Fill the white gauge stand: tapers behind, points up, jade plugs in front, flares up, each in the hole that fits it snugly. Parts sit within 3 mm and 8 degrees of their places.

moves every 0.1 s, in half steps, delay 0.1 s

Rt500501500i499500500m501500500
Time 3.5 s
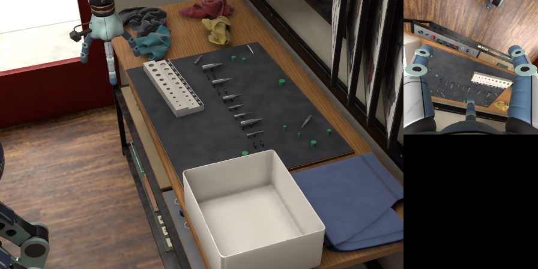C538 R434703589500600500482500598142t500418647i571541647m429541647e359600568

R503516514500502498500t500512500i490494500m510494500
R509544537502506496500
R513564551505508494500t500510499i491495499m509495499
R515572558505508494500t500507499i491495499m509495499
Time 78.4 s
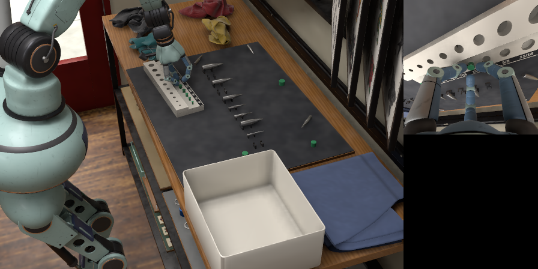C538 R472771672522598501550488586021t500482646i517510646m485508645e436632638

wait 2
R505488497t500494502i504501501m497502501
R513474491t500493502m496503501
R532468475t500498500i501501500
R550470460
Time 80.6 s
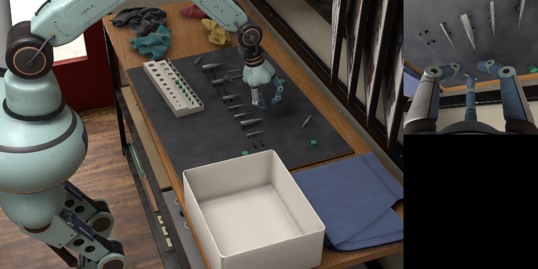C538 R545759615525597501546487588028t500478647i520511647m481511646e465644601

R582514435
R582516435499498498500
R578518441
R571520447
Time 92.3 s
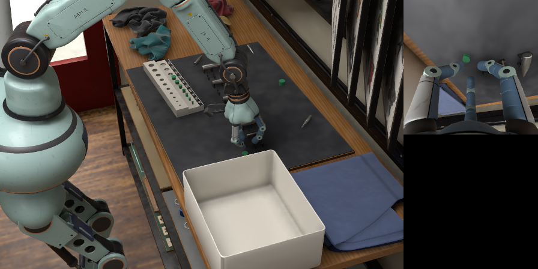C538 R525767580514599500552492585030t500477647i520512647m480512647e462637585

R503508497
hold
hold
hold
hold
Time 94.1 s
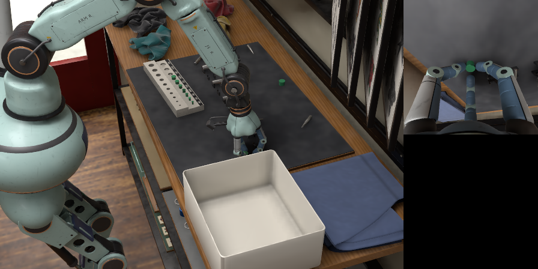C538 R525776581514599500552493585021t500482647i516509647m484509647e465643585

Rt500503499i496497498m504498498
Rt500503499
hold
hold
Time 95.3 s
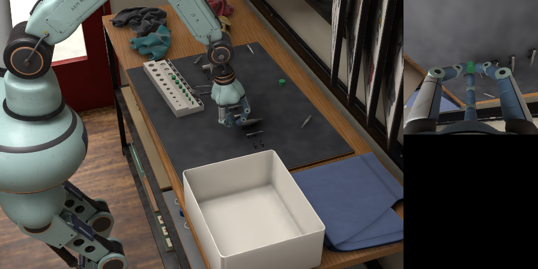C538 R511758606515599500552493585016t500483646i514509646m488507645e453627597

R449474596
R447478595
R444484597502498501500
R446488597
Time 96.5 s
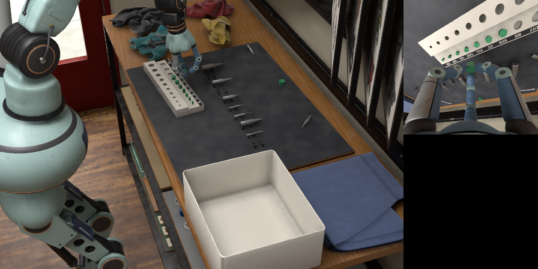C538 R475758669515599499551493586015t500484646i514509646m488507645e434624629

R452532586
R459534576
R467534561
R475532547
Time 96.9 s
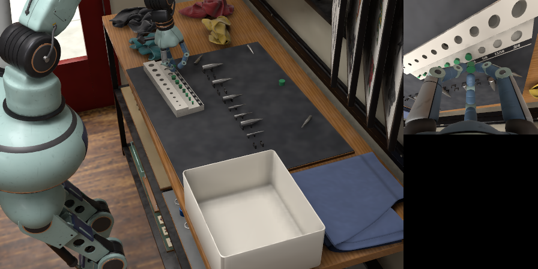C538 R467764683515599499551493586015t500484646i514509646m488507645e432631641

R485522525
R496514507
hold
hold
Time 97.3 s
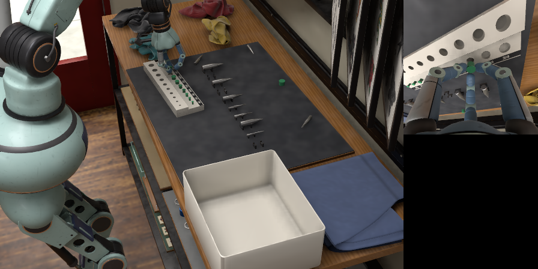C538 R466768687515599500551493586015t500484646i514509646m488507645e432634644

R500500500502500501500
hold
hold
R501500498
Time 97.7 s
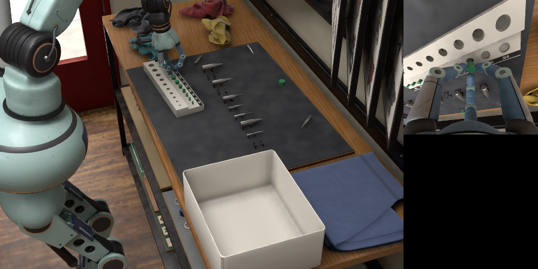C538 R465768687515599501551492586015t500484646i514509646m488507645e432634644

R499504498502500501500
R497508497504500501500
R496510499504500501500
R498510499
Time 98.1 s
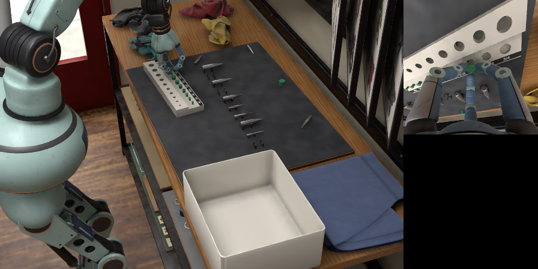C538 R465769687514599503551490586015t500484646i514509646m488507645e432634644

R502508499
R504506499
R504504501
R502504501
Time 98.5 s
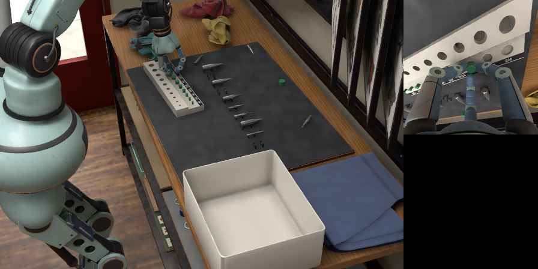C538 R466771686514599503551490586015t500484646i514509646m488507645e433635644

hold
hold
hold
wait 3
Rt500501500i499498500
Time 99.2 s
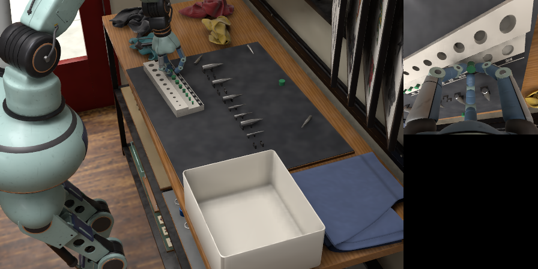C538 R465771686514599503551491586015t500484646i514509646m488507645e433635644

Rt500500501i499500500
Rt500498500i502501500m498501500
Rt500495500i503502499m497502500
Rm497502500
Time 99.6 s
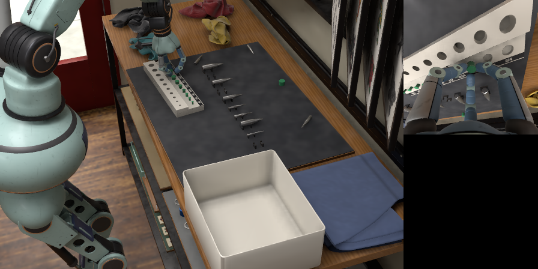C538 R466771686514599503551490586019t500483645i516511646m486508645e433635644

hold
Ri501500500
Rt500497501
hold
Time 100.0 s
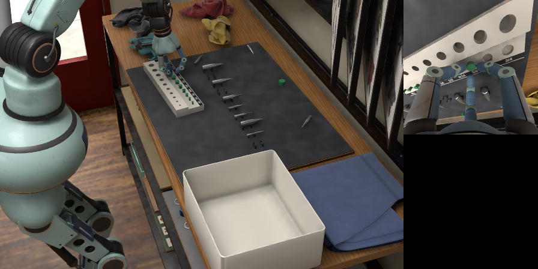C538 R466771686514599503551490586022t500482645i518511646m484509645e433635644

Rt500496501
hold
hold
R500502500
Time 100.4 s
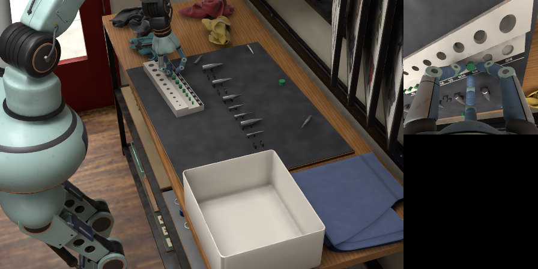C538 R466771686514599503551490586023t500480645i518511646m484509645e433635644

R501494496t500493502i503501501m497502501
R503482490t500492502m496502501
R507474473t500496501m496502501
R511474445t500501500
R517476422m498501501
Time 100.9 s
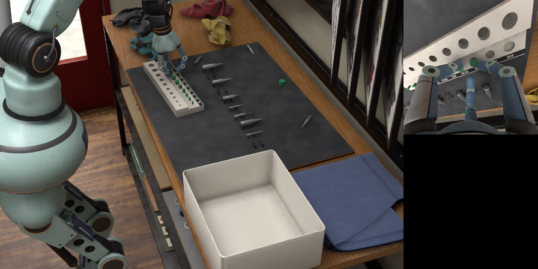C538 R467767682514599503551490586032t500474647i520512647m481511646e433630639

R521482406
R524486399498498499500
R525488393
R525490395
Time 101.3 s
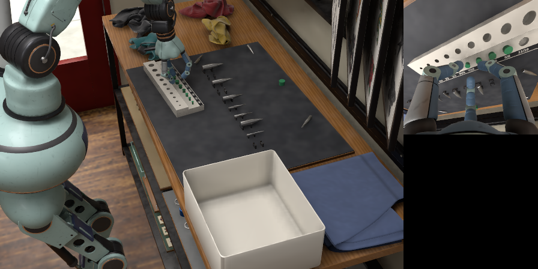C538 R472763661514599503550490586032t500476647i520512647m480512647e436623627

R525492395498500501500
R525492393
R525494395
R525496395498500499500
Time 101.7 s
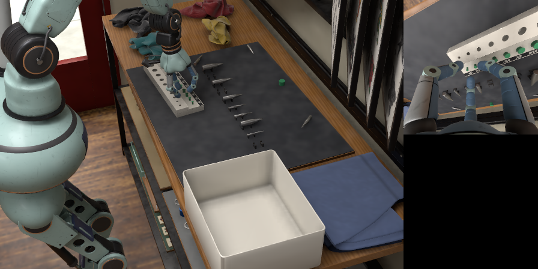C538 R478761635514599503550491586032t500476647i520512647m480512647e439619614

R525498393
R525498393498498499500
R525500393
R525502393
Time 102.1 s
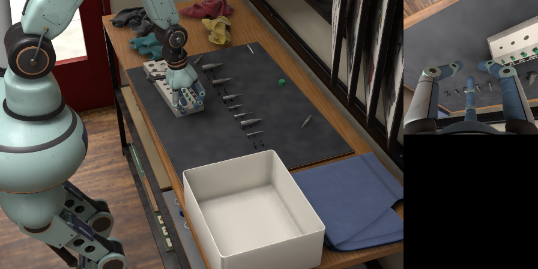C538 R482761614514599502549491587032t500476647i520512647m480512647e443618602

R526504391496500499500
R526504391
R523506392498498499500
R523510392
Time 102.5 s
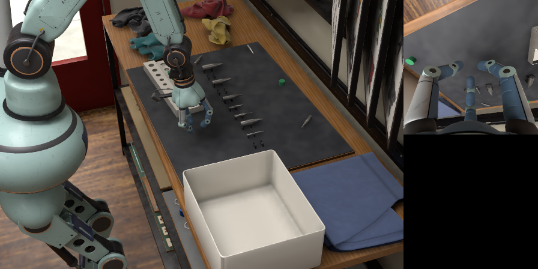C538 R488761591514599501549492587032t500476647i520512647m480512647e446619589

R523512392
R522514396
R520514406
R519514416496498499500
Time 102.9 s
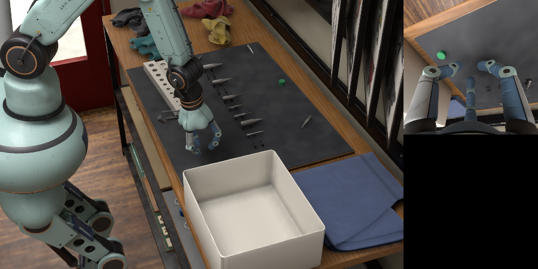C538 R493764568514599502549492587032t500476647i520512647m480512647e450623576

R515514431
R510514455
R503512482
R501508496
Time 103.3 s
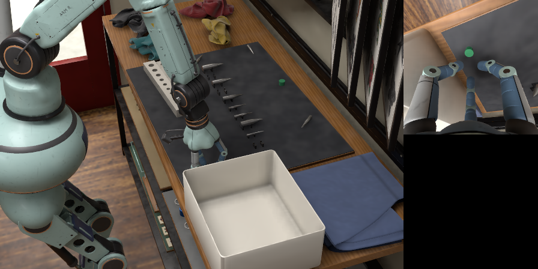C538 R496767555514599501548493588032t500476647i520512647m480512647e452627570

hold
R499500502
hold
hold
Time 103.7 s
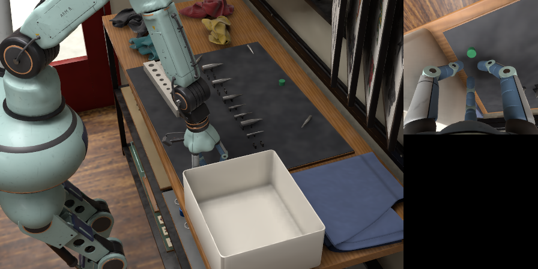C538 R496768555514599500548493588032t500476647i520512647m480512647e453627570

hold
R492514500
R483528502
R485532502
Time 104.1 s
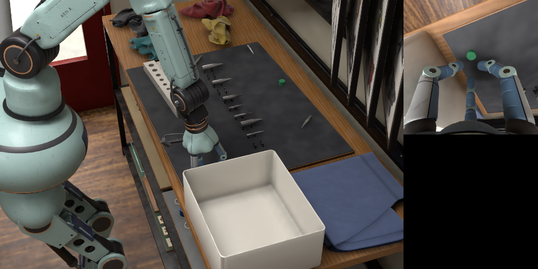C538 R494771555514599500548493588032t500476647i520512647m480512647e454629570

R491528502
R496522501
R500510500
R500504500
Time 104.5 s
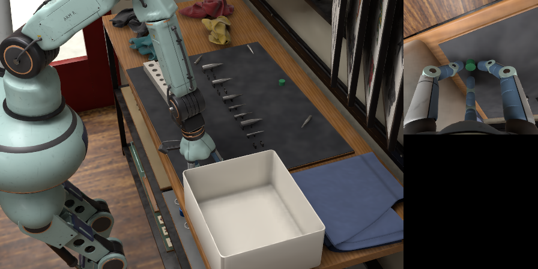C538 R493775555514599500548493588032t500476647i520512647m480512647e456632569

hold
hold
Rt500506500i495497500m504497500
hold
Rt500506500i495497500m505497500
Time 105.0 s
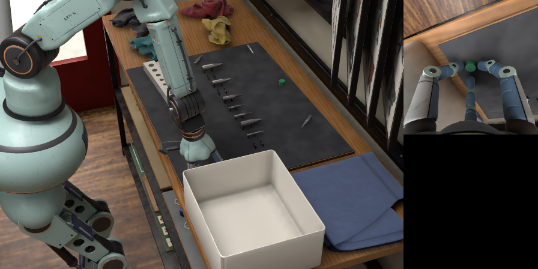C538 R493775555514599500548493588024t500480647i517510647m482510647e456632569

Rt500503499i497498499m503499499
Rt500503498i496497498m504498498
Rt500504499i495497498m504498499
Ri496497498
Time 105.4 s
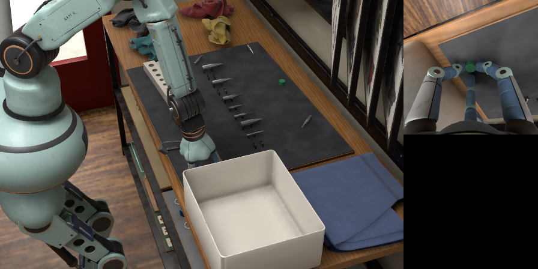C538 R493775555514599500548493588018t500482646i515509646m486508646e456632569

Rt500503499
Ri498497499
R499498502
R498484508
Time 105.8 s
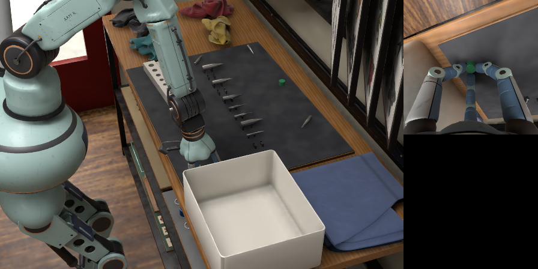C538 R493775556514599500548493588016t500483646i514510646m488507646e456632569

R495468519
R490458545
R485454569
R481456586
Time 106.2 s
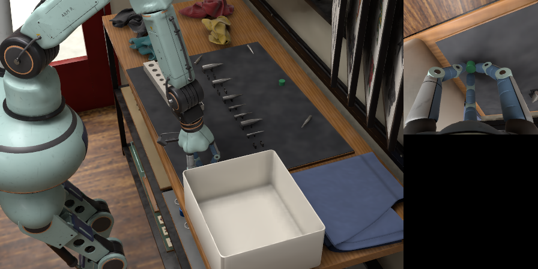C538 R491767565515599500548493588016t500483646i514510646m488507646e451624576

R479462594499502502500i498496498
R477466599
R478470602
R478474604
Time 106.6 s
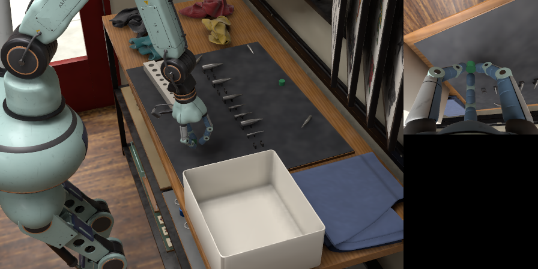C538 R486759586514599499548494587016t500483646i514509646m488507646e443617589

R478478604
R477480606
R477484606i499496499
R477488606502502501500
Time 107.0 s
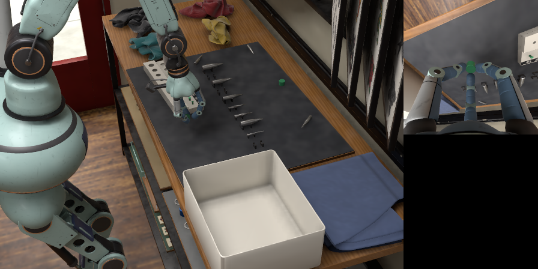C538 R482755606514599499548494587016t500483646i514509646m488507646e437613601

R477492606
R477494608
R477498608
R477502606500502500500
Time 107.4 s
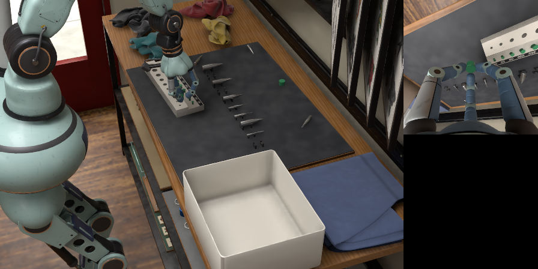C538 R476753633514599499549494587016t500483646i515509646m488507646e433614611

R476504603
R475508605
R477510606
R478514604
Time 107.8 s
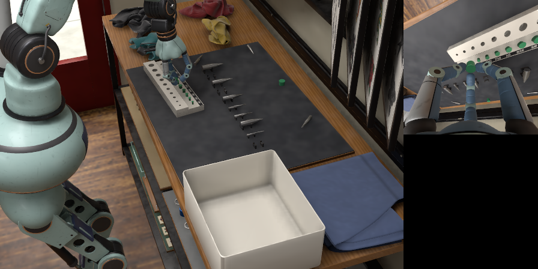C538 R471754656514599498550494586016t500483646i515509646m488507646e431618624

R475518605
R478522602
R479526600
R479530594502502499500
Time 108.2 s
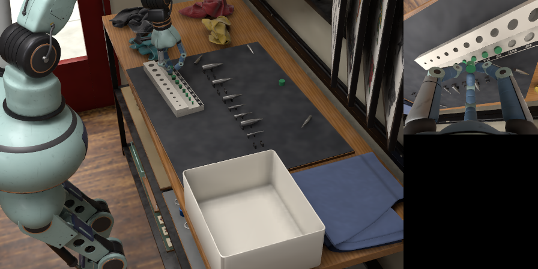C538 R466758676514599498550494586016t500483646i515509646m488507646e430626637

R482532582
R486530567
R489528549
R495520528
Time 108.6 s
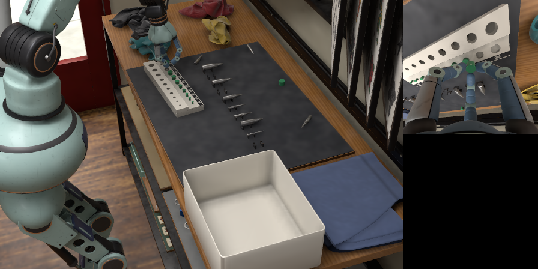C538 R462765692515599498551494586016t500483646i515509646m488507646e429635647

R500512508
R500506500
hold
hold
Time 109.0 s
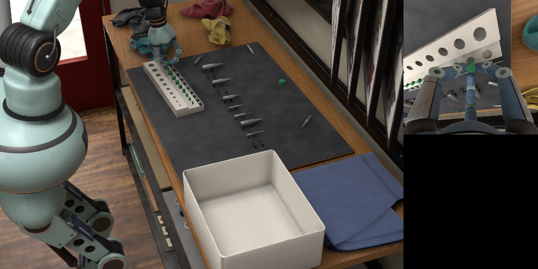C538 R462767695515599499551493586016t500483646i515509646m488507646e429636648

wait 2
R500502500
R498506499502500501500
R496510499504500501500
R499510498
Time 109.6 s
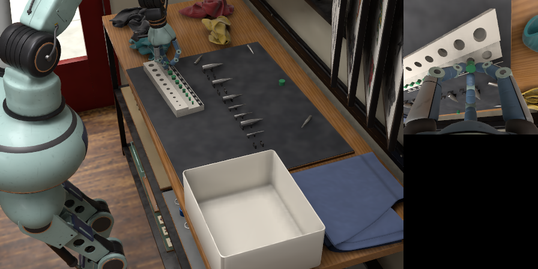C538 R461769695515599500551492586016t500483646i515509646m488507646e429637648

R502508499
R504506501
R504504501
R502504499
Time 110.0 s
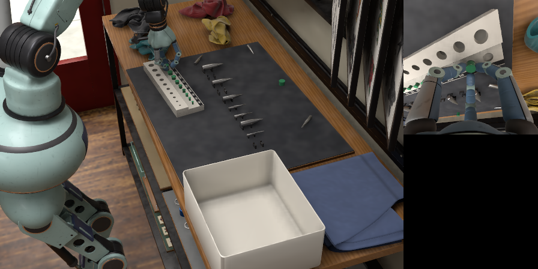C538 R462770695514599501551492586016t500483646i515509646m488507646e430638648

R501504498
R500502500
hold
hold
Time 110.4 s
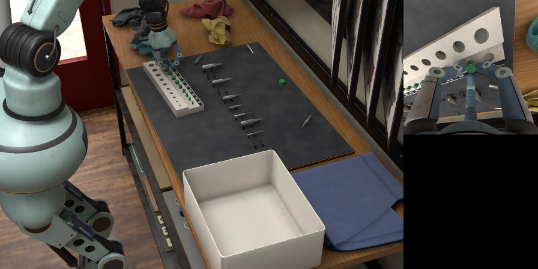C538 R462771694514599501551492586016t500483646i515509646m488507646e430638649

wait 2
Rt500502499i499498499
Rt500501500i500499500
Rt500498500i501501500m499501500
Rt500496500i503502500m497502500
R500502500t500495500i504502500m496503500
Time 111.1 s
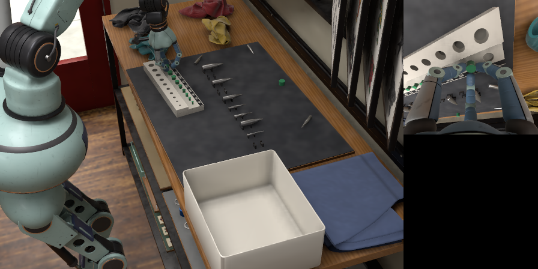C538 R462771695514599501551492586018t500482646i516510647m488507646e430638649

Rm496502500
hold
Rt500497501
hold
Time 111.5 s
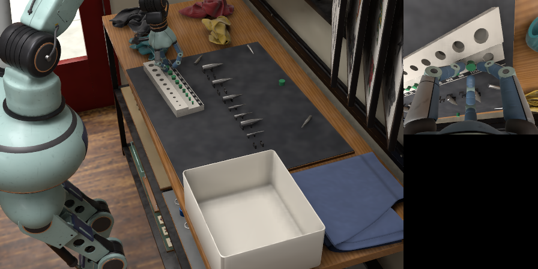C538 R462771695514599501551492586027t500478646i520511646m483510646e430638649

Rt500497501
Ri502500500
Rt500496501
hold
R502496499t500494501i502501500m496502500
R507484498t500493501m496502501
R521472498501498498500t500498500m496502501
R548470492501496496500t500502500
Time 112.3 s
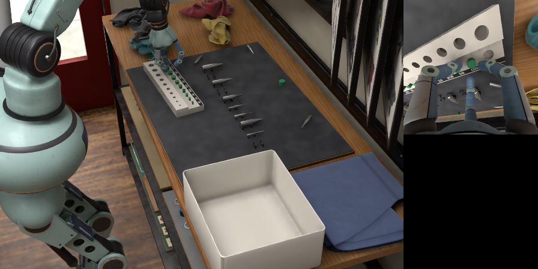C538 R466766694515599501550491586034t500473647i521512646m480511646e430636647

R573474485499496496500
R593478480500496494500m499501500
R603482479500494492500
R607486480500494492500
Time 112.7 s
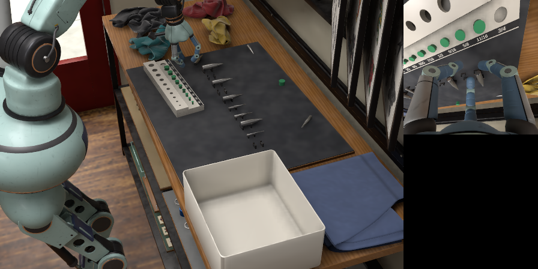C538 R486762690520598502546489588034t500475647i522512646m479512646e437637642

R607490480500494492500
R608492478500492492500
R610494478501492490500
R608498478501494490500
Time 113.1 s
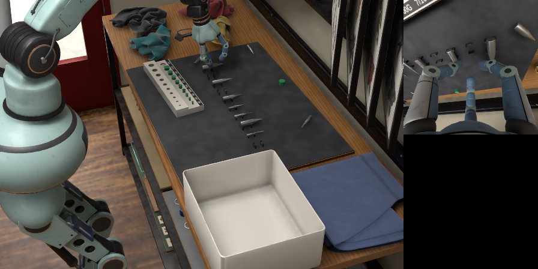C538 R510760685525597503540487591034t500475647i522512646m478512646e446642638

R610500478501494490500
R607504480500494492500
R608506478500494492500
R608510478501494490500
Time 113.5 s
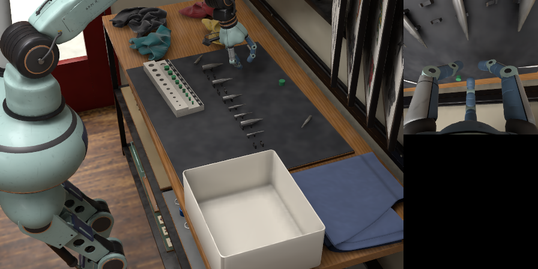C538 R534761680530595504535485592034t500475647i522512646m478512646e455653634

R605512479501494490500
R601516480503494490500
R592516482502494492500
R575518485500494492500
